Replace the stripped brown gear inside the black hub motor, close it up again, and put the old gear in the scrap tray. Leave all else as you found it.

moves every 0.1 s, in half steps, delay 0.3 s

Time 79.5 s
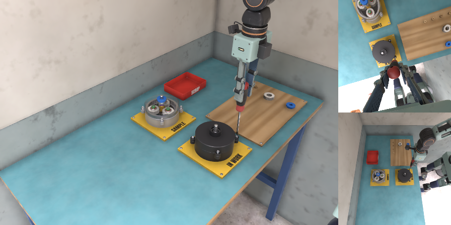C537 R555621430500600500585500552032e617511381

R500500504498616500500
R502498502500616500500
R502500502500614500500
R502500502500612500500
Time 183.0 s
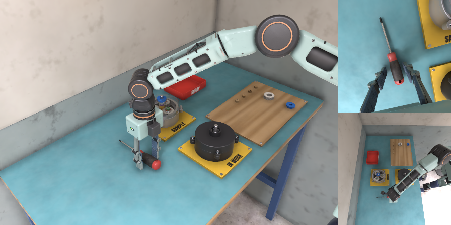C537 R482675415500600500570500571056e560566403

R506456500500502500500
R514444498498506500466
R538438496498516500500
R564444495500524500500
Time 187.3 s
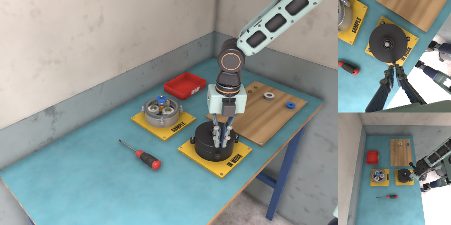C537 R539648411500600500600500502008e602518391

R533496600
R535508600
R533518598
R535524598
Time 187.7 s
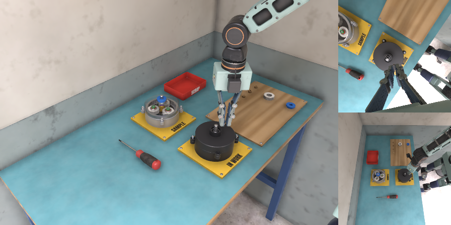C537 R545641429500600500600500502008e607518397

R533528598
R533530598
R535532598
R535532598e509538560
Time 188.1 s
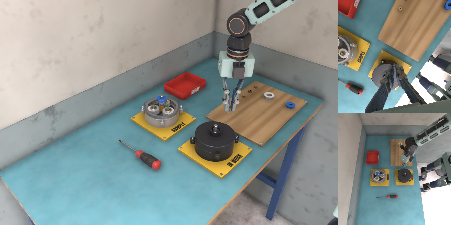C537 R552645450500600499600500502008e607523408

R533532598e511542560
R533530598
R533530596
R533530596
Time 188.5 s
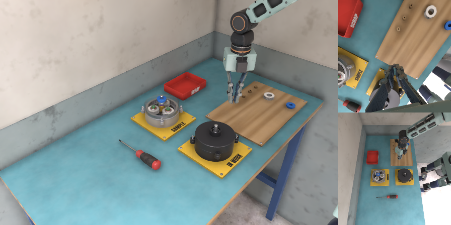C537 R559652472500600499600500501008e609532421

R529532588
R525534576
R518530552
R510522528
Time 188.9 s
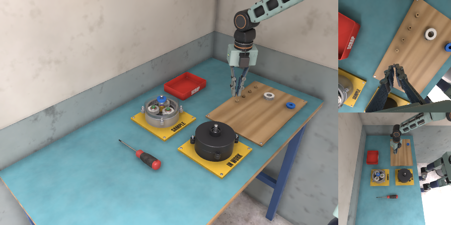C537 R567659492500600499600500501008e610544433

R502510510
hold
hold
R500500500
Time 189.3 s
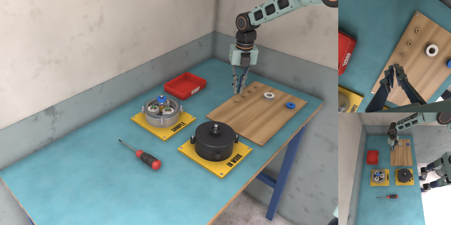C537 R570665502500600499600500501008e610550437

hold
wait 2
R500500494
R500500490
R502502482
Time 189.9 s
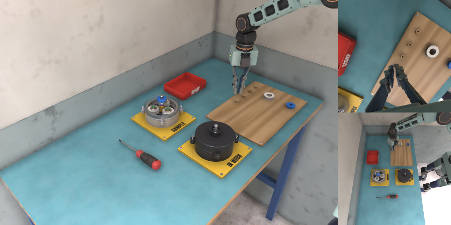C537 R570665502500600500600500501008e610550437

R502504476
R502506480
R502510486
R500514494
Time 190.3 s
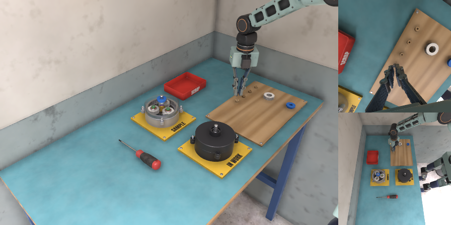C537 R570665499500600500600500501008e610548436

R500514498
R500510500
R500506500
hold
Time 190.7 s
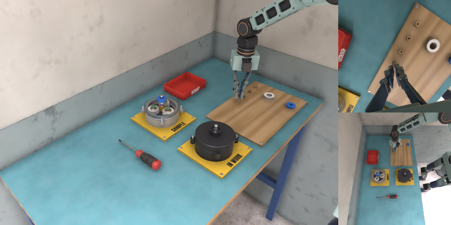C537 R570668497500600500600500501008e610548436

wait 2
R500502500
R500504500
R500506500
R500506500
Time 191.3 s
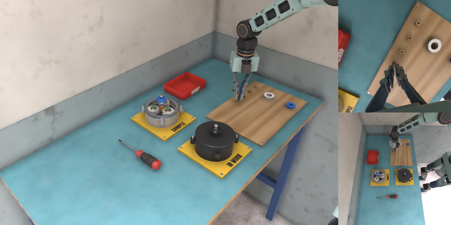C537 R570669497500600500600500501008e610548436

hold
R500504500
hold
hold
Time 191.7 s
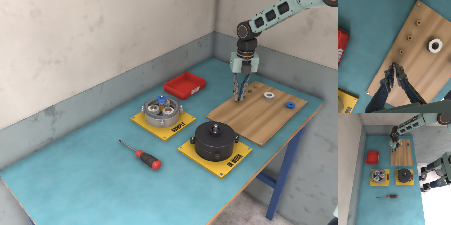C537 R570670497500600500600500501008e610549436

hold
R500500500500500500514
hold
hold
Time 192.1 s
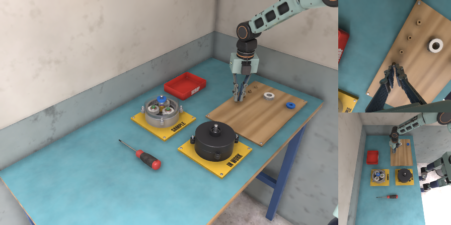C537 R570670497500600500600500501008e610549436

hold
hold
hold
R500492500
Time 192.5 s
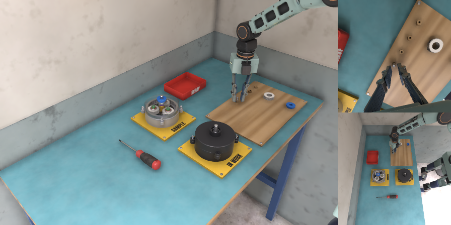C537 R570670497500600500600500501022e610549436

R500482500500498500500
R500468494500494500500
R498456482500488500500
R492452458500474500500
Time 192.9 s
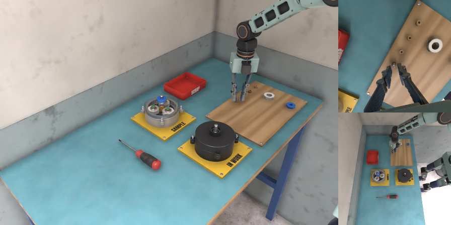C537 R570668497500600500600500502022e610548436

R487454436500458500500e520450464
R483456414500442498500e524446458
R483460402498434498500e522444454
R481466398498432500500
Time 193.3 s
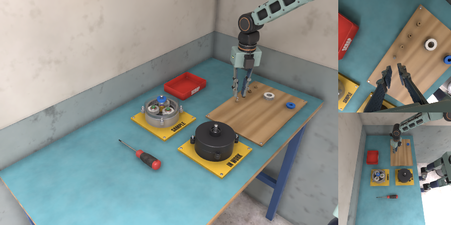C537 R569659489499600500598501521022e613539430

R481472398498430500500
R481476396498430498500
R481480396498430498500
R481488398498432500500
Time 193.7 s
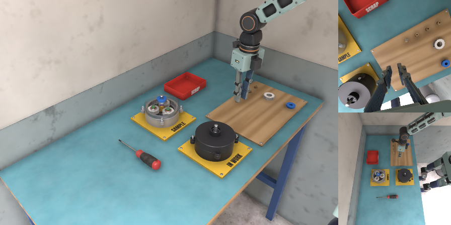C537 R565651467500600500575500566022e617528419

R481492398498432500500
R481500404498436500500
R483508414498442498500
R487520438498458500500
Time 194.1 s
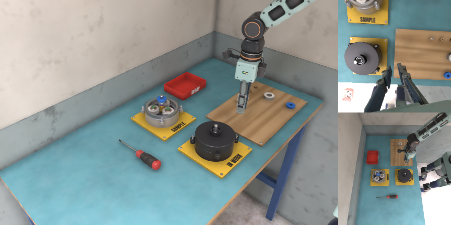C537 R561648444500600500532500595022e619521410

R494532462498474500500
R498540484
R498540496e486520526
R500534500500500500500
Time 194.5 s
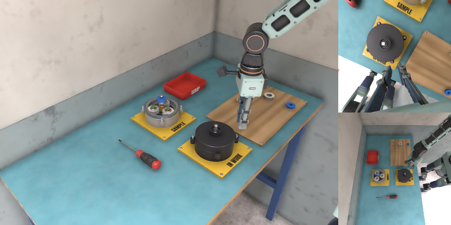C537 R558651430500600500499500600022e617520408

R500528502
R500520500
R500512500500502500478
hold
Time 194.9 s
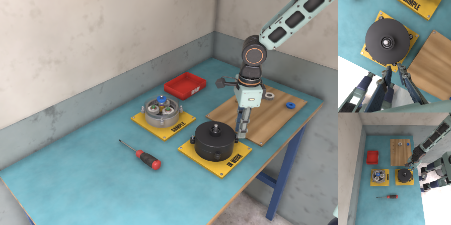C537 R558659430500600500498500600022e614524412

hold
hold
hold
hold
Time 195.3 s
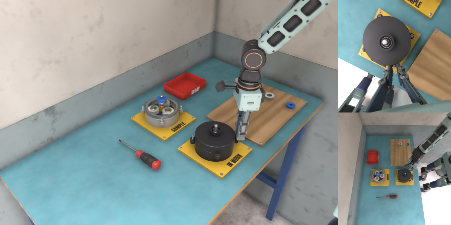C537 R558661430500600500499500600009e613524413

hold
R500498500
R500496500
R500496500
R500496500
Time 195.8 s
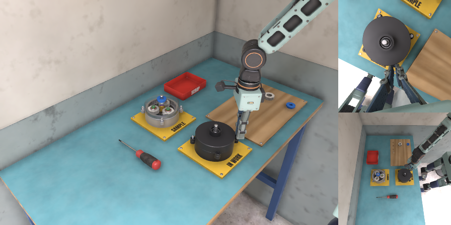C537 R558661430500600500499500600008e613524413

hold
hold
hold
R500496500
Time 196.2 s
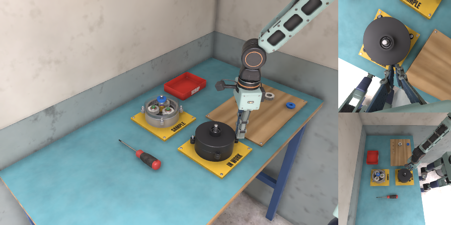C537 R558660430500600500498500600008e613524412

R500490500
R500478498
R500468500
R502460506
R504458518
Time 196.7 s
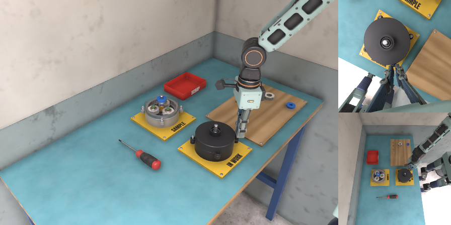C537 R558658430500600500499500600008e614523411

R508466544
R515482570
R521494592
R523502600
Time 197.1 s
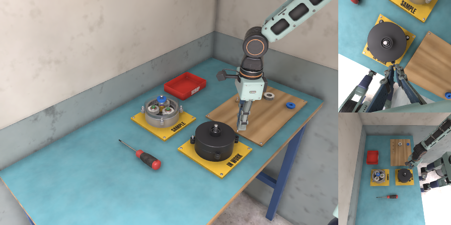C537 R558650433500600500498500600008e619520408

R525506606
R525512602e516536552
R523516602
R523520604
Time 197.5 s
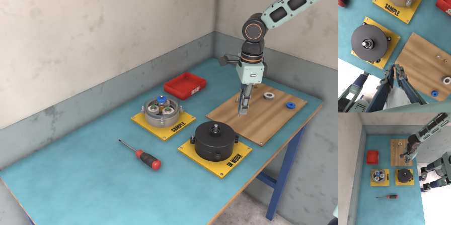C537 R563649453500600499498501600008e622525418

R523524604
R523528606
R523530606
R523530604
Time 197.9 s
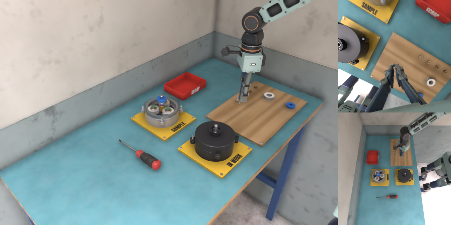C537 R568652475500600499499501600008e624535430

R523532594
R517532578
R510530554
R504524530
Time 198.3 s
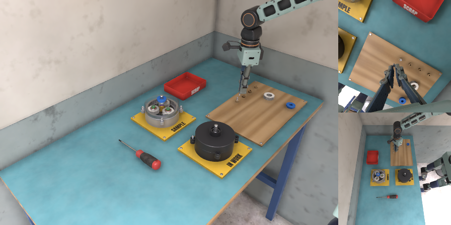C537 R573659498500600499499501600008e624550440

R502512510
R500502502
hold
hold
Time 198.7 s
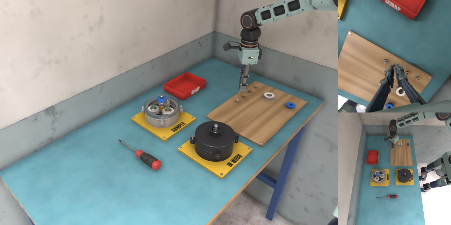C537 R575665508500600499499501600008e623557444

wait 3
R504500500
R510502500
R518502500
R524504500
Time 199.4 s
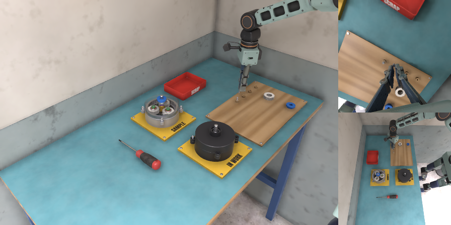C537 R576665508500600500499500600008e623557444

R522506500
R516510502
R506512502
R502514500
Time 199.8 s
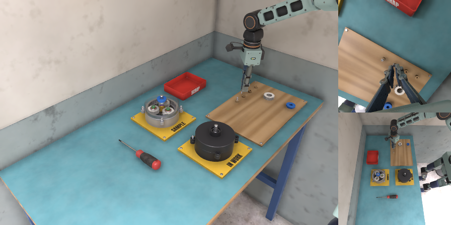C537 R580666508500600500499500600008e626556444

R500510500
R500506500
hold
hold
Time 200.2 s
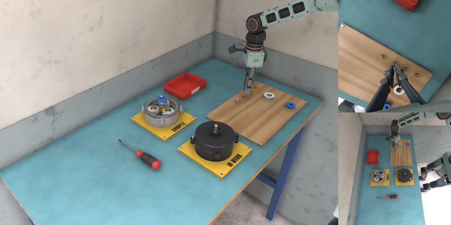C537 R581668508500600500499500600008e626557445

hold
R500502500
R500504500
R500506500
R500506500
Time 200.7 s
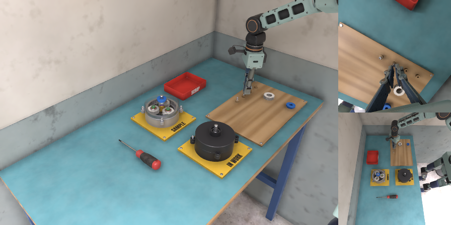C537 R581669508500600500499500600008e626557445

R500504500
R500504500
hold
hold
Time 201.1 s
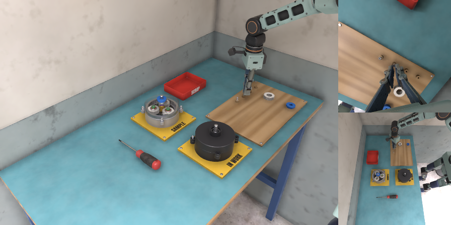C537 R581670508500600500499500600008e626558445

R500502500500498500514
hold
R500502500500500500500
hold
hold
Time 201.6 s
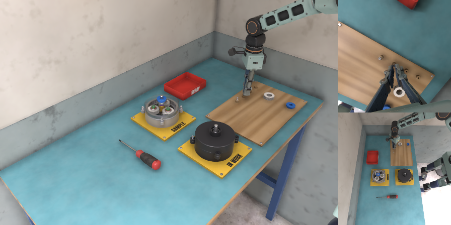C537 R581670508500600500498500600010e626558445

hold
hold
hold
R500492500
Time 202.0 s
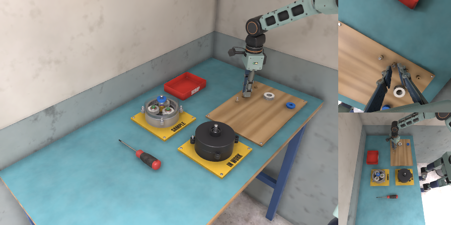C537 R581670508500600500498500600022e626558445

R500480498
R496466494500504500500e506482492
R488456484500512500500e502474486
R474452464500528500500
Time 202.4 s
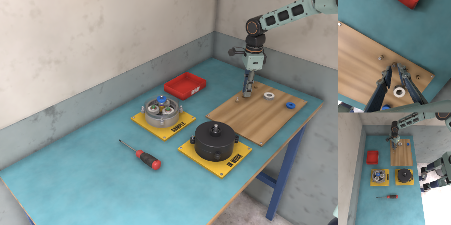C537 R581669508500600500498500600022e626556445

R455450442500544500500
R443454427498556500500
R439462419498562500500
R439468419500564500500
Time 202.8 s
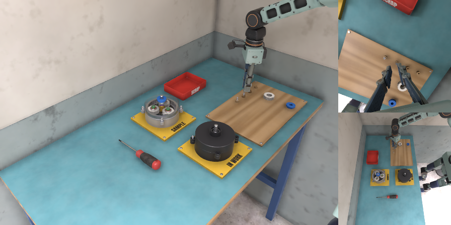C537 R577660503500600500513500599022e624548439

R435470417500566500500
R433474413498568500500
R433480413498568502500
R433486413498570502500e462474454
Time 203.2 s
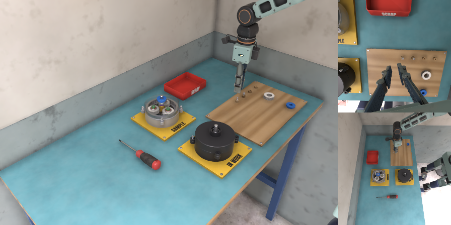C537 R564652485500600501556499583022e615536428

R433492413498570500500e460480456
R433498413498568500500e456486456
R439506421500562500500e458492460
R457520442500546500500e464500476
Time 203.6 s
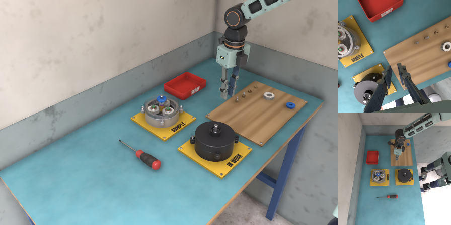C537 R549648466500600500590500544022e606530417

R472530464500530502500
R488540484498514500500
R496542496498504500500
R500536502
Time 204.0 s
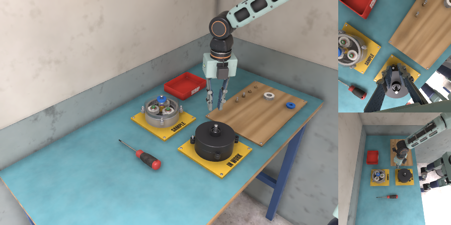C537 R538650451500600501600500506022e598530411

R502528502
R502520500
R500512500500500500478
R498506500
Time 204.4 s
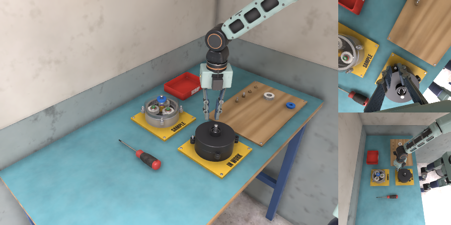C537 R537658450500600500600500502022e595533414

hold
hold
hold
hold
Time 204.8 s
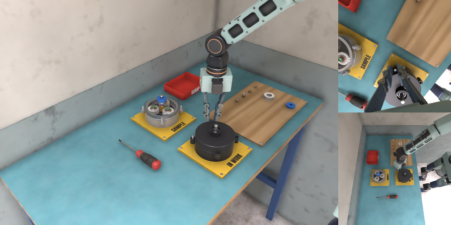C537 R537661450500600499600500502009e594534414

hold
R498498500
R498496500
R498494500
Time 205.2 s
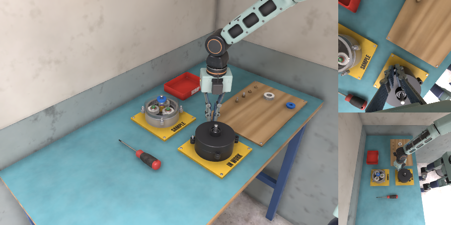C537 R537661450500600499600500502008e594534414

R498492500
hold
hold
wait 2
R500498500
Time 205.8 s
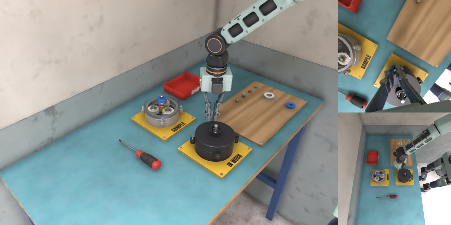C537 R537660450500600500600500502008e594534414

R500492500
R500480500
R500470500
R504462504
R510460512500500500500
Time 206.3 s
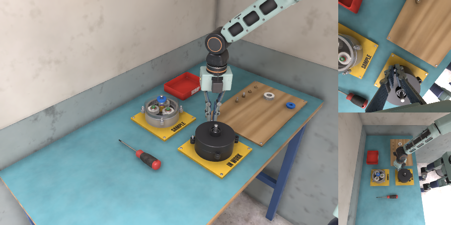C537 R537658450500600500600500502008e595533413

R522464530
R536476550
R549488568
R557496579
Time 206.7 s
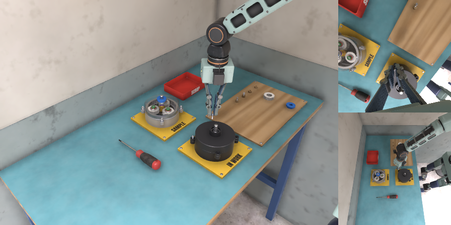C537 R538650452500600500600500502008e599529412

R561502583
R561508585
R559512585e528524542
R561514583e528528544
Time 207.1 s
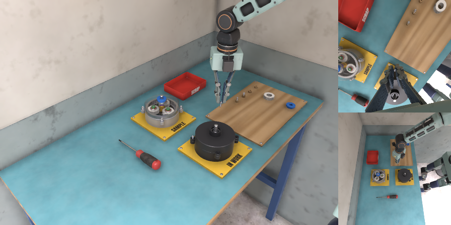C537 R549648467500600499600500502008e605531418

R561518583e526530542
R559522583e522536542
R559526583e522540542
R559526583
